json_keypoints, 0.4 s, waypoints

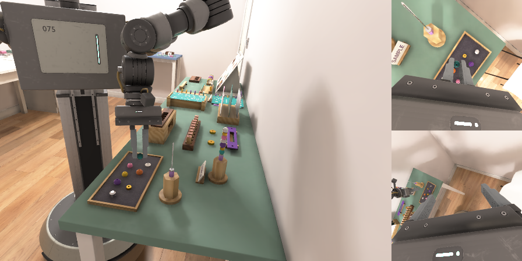R 415 -339 339, 63 29 -72, 14 -95 -27, 110. L 542 146 100, 36 -5 -93, -15 -99 0, 14. Base. Camera 1043 57 407, -82 39 -42, 39 91 9
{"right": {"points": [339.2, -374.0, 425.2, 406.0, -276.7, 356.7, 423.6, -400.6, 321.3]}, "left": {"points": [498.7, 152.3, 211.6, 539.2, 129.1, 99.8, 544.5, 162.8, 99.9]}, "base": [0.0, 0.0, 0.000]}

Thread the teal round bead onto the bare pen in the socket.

{"right": {"points": [339.0, -374.4, 426.0, 405.9, -277.2, 357.5, 423.5, -401.1, 322.2]}, "left": {"points": [528.0, 194.5, 281.7, 569.2, 177.9, 169.8, 572.5, 197.9, 169.9]}, "base": [0.6, 0.0, 0.001]}
